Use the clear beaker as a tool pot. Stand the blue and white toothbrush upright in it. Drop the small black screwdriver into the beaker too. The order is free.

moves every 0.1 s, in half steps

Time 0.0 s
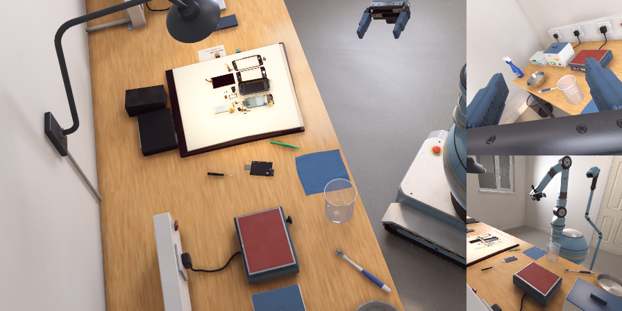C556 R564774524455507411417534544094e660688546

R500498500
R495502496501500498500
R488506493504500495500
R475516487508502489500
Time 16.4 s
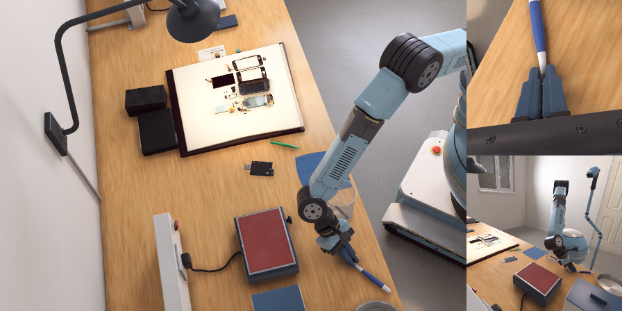C556 R540873399546577456431500428006e577753478

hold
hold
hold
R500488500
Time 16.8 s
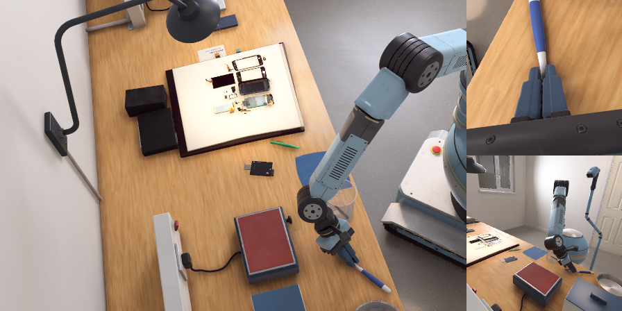C556 R540873399547577456431500428006e577753478

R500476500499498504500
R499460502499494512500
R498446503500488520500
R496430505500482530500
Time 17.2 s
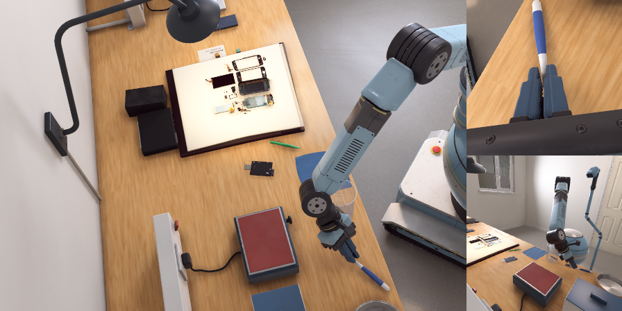C556 R540864400541581458436492423008e581747479

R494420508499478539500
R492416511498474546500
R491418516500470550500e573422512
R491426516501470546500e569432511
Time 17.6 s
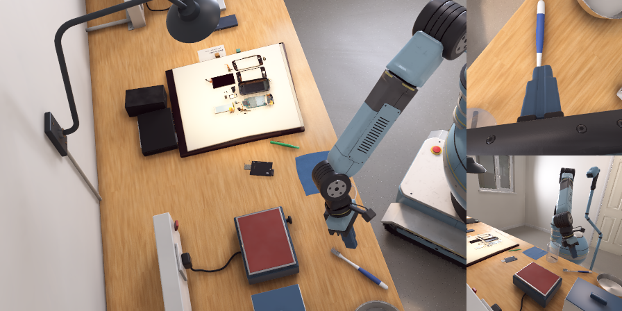C556 R538847403519591463458474413000e594730482

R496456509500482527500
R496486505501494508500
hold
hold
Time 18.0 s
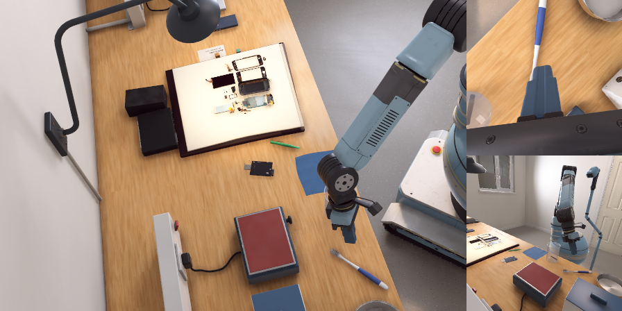C556 R537844404514592465465471411000e599726483

R500498500
hold
R500502500500502497500
R501508498500504493500
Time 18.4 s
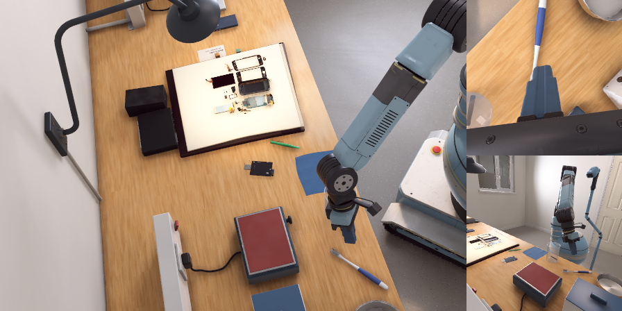C556 R537844404515592465465472411000e599726483

R498518499500508483500
R497528498501512476510
R495540496501516468500
R499544494500518463520
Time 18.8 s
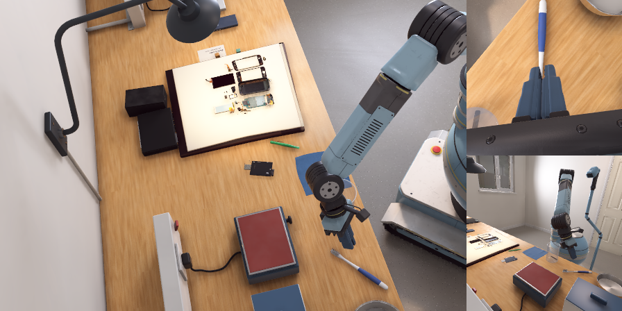C556 R537851403529588463451481415009e591733482

R496550495501520458500
R499550494501520461516
R501546496501516468500
R501536496501512476511
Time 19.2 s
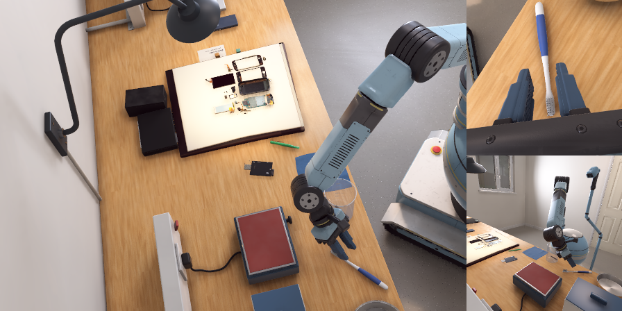C556 R536862402546579459437496422034e580746480

R501526496500508483500
R501516498499506492500
R502506501
hold
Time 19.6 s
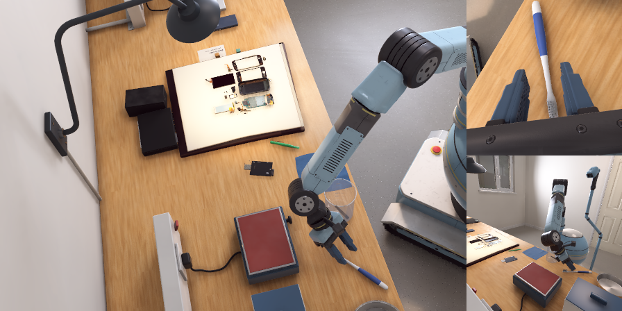C556 R537865402549575457434500425040e576751481

R501498498
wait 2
R500498500
R500502500
R501510498500498500500
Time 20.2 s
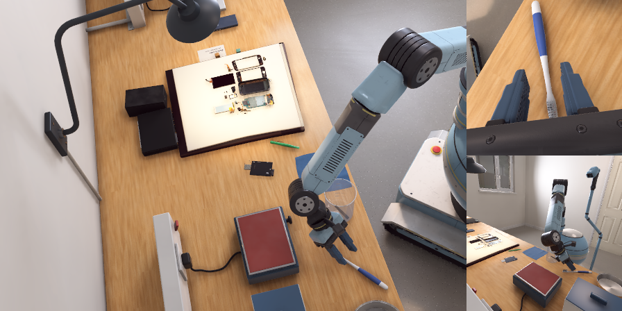C556 R537865402549576457434500424040e576752480

R504518495
R506526495501498498500
R506528495
R504524495500498500490
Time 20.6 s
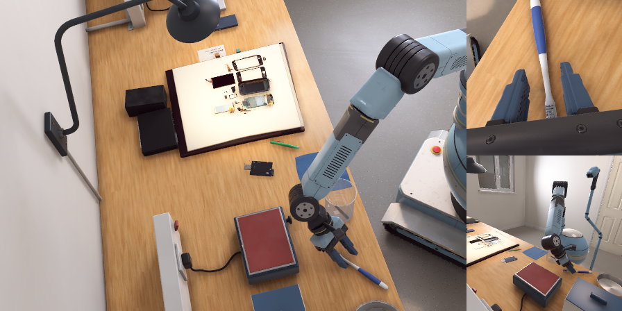C556 R537871401551575458436501424040e575756479

R502514497
R501508498
hold
R500502500500500500470
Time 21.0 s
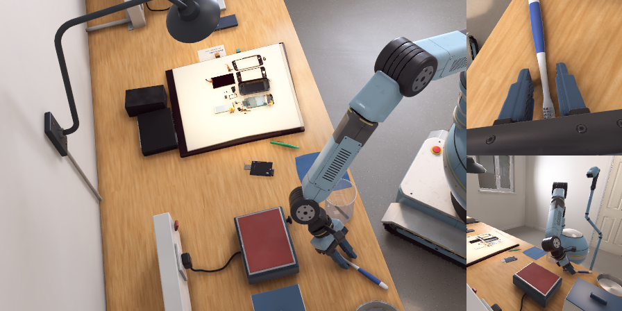C556 R537873400551575458436500423030e574757478

hold
hold
hold
R503502500
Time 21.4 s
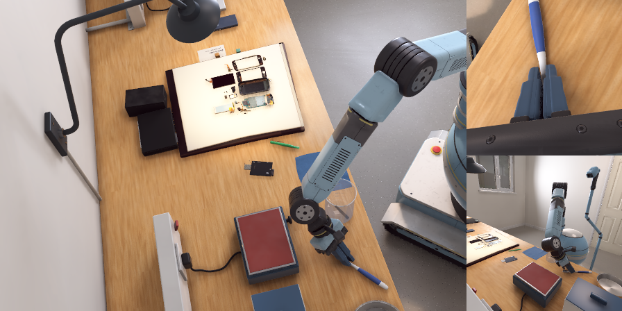C556 R537873400551575458436500423007e574757479

hold
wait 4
R503492500
R502480501499498504500
R500460500499494512500e525466496
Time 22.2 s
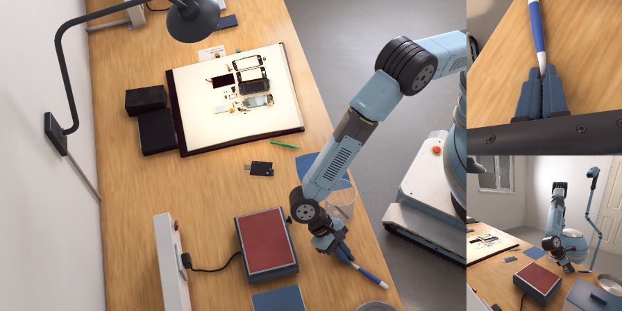C556 R538872400550575458436500423006e575756479

R499444502500490520500
R498426503500484530500
R492416507499480539500
R493410510500474544500
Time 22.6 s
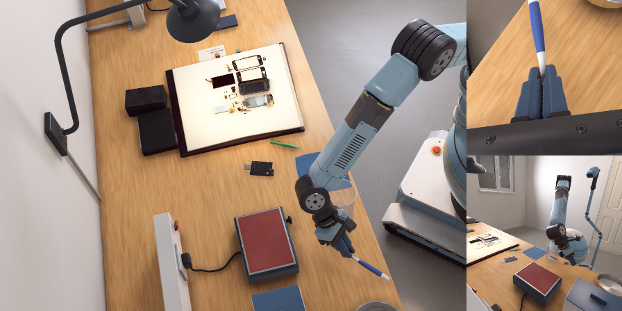C556 R536857401538585462447486417006e585742480

R492410511500470550500
R492410514499468552500
R491410518500468550500
R491410523503468550500
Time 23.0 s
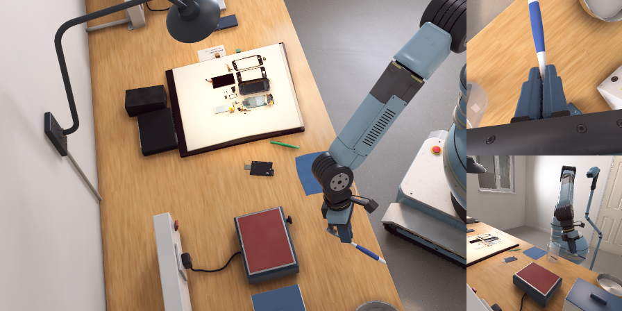C556 R534839404513594467475471408006e600725484

R491412526503466550500
R490416530503466550500
R488418536503466547500
R492422541504466545500
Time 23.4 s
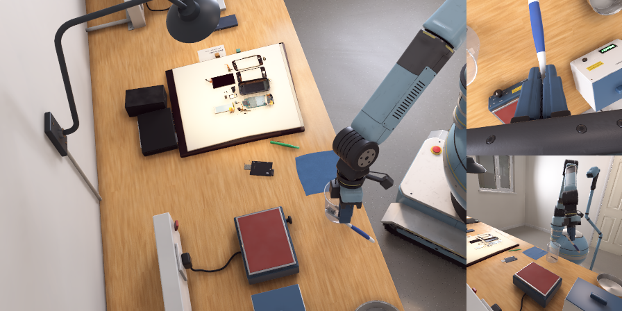C556 R532821411486594469510470405006e614711492

R490428547506466546500
R492436554506466546500
R491444560507468545500
R491460566506468542500
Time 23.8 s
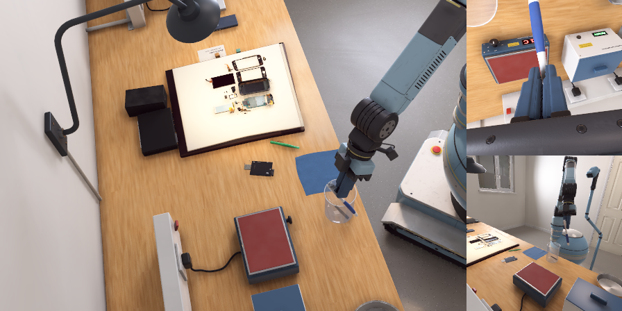C556 R530807422463587466541482411006e625701504

R493474564507470538500
R493488560505476531500
R497496548503482522500
R498500533504490515500
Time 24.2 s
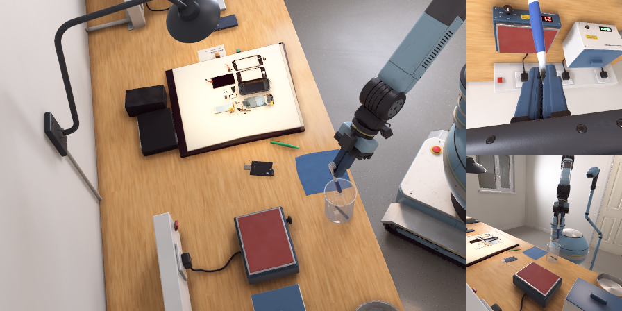C556 R529804435451578461560497420006e630696515

R499502522501494508500
R500502510
hold
hold
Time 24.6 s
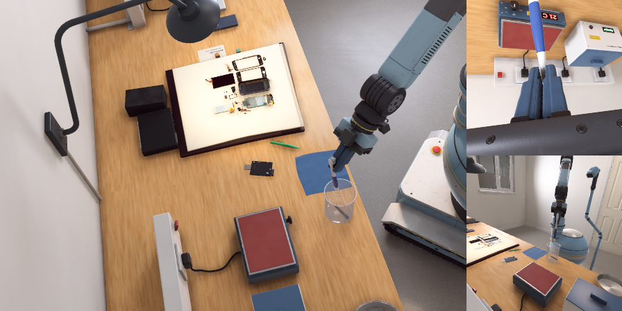C556 R528805438449576460562500422006e630696517

hold
R501508498
R500520500
R500540500
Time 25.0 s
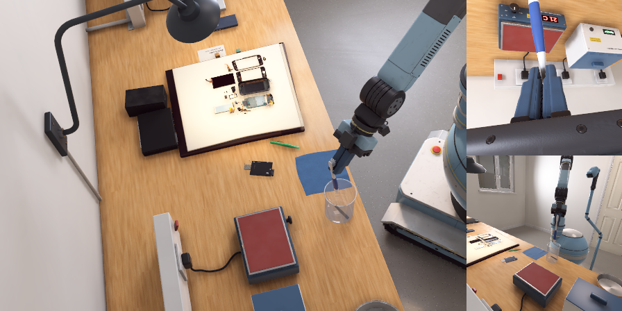C556 R528808438449576460562500421006e629696516

R500558500499500502500
R501576498
R501582498
R502584501
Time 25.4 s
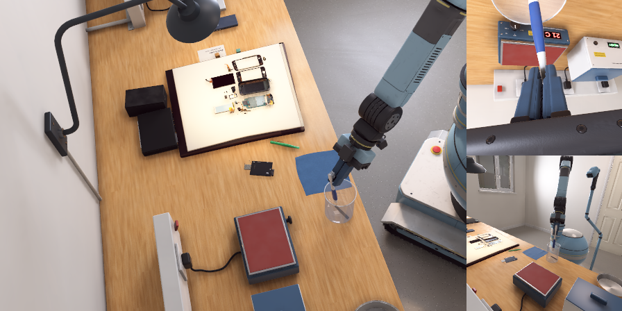C556 R528825437449576460562500421006e621700510

R502578501
R502566501499500502500
R500552500
R500536500
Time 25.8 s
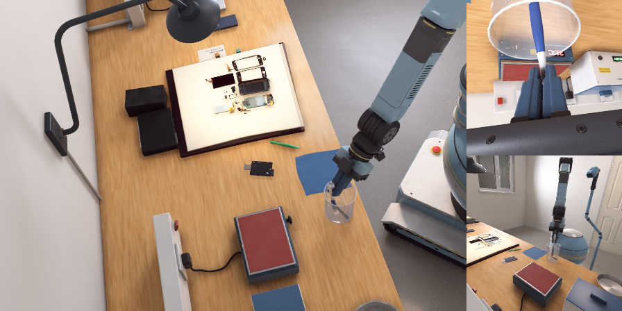C556 R528838438448575459562500421006e613706505

R501528498
R501516498
R500510500
hold
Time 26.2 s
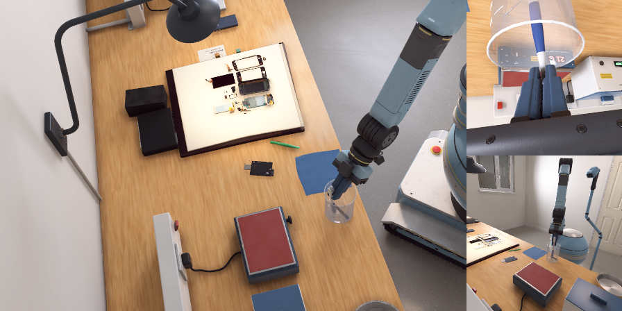C556 R528842437448575459562500421006e610708502

hold
hold
R501496498500500500511
hold
R502498501
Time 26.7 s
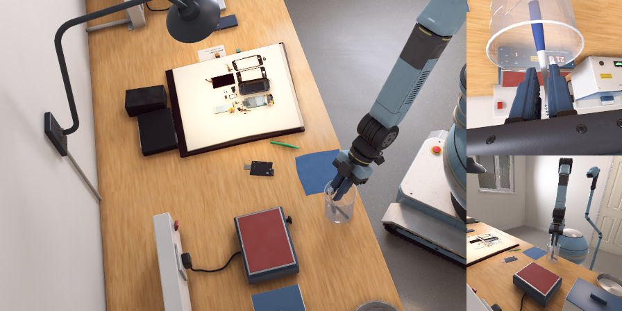C556 R528842437448575459562500421018e610708502

hold
R502496501
R504492501
R510486507
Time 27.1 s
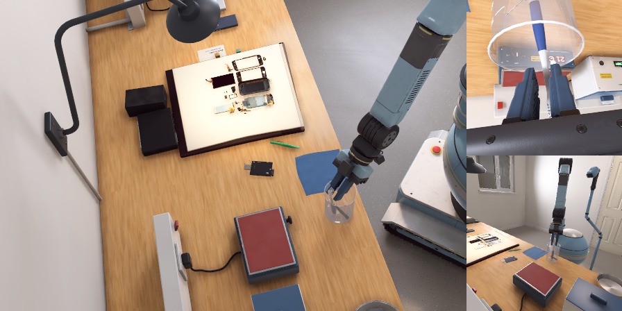C556 R529842438448575459562500421017e611708503

R516478512
R524466518500500500540
R532456524500500500540
R542448531500500500540
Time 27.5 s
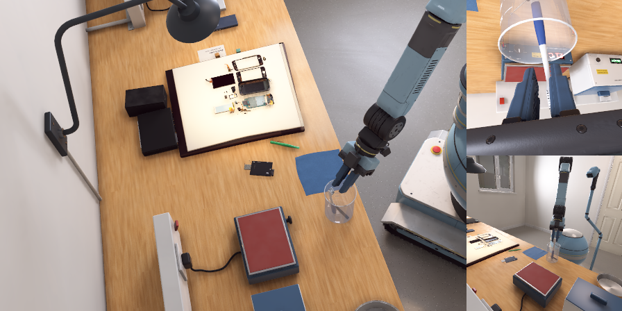C556 R534835441448575459562500421021e617703508

R548442536500500500540
R548442536500500500540
R542448534501500498540
R534460525503500500540
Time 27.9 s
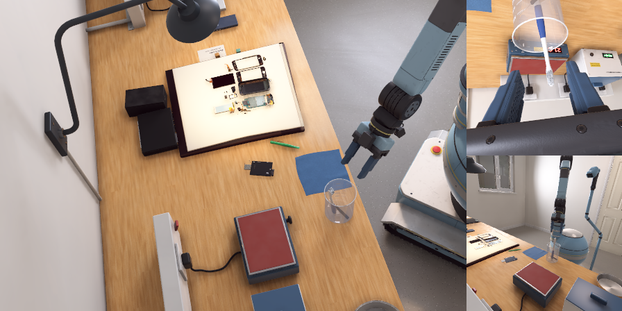C556 R543824449448575459562500421057e630695518

R523472517502500501537
R514486508500500500500
R504494505
hold
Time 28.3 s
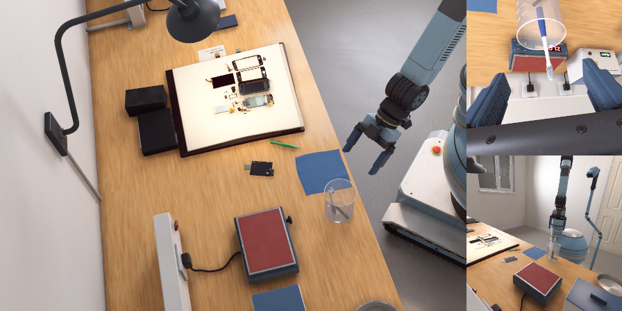C556 R546820451448575460562500421093e635693521

hold
hold
hold
hold
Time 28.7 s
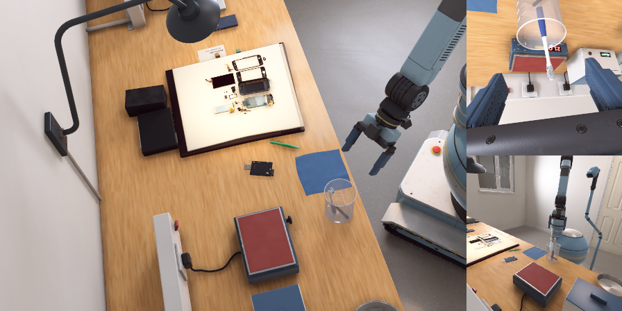C556 R546820451448575460562500421094e635693521

hold
hold
hold
hold
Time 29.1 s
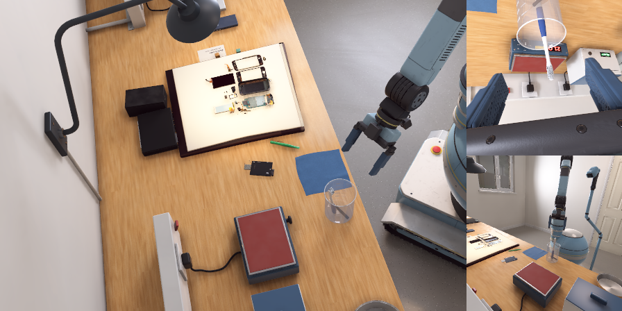C556 R546820451448575460562500421094e635693521

done
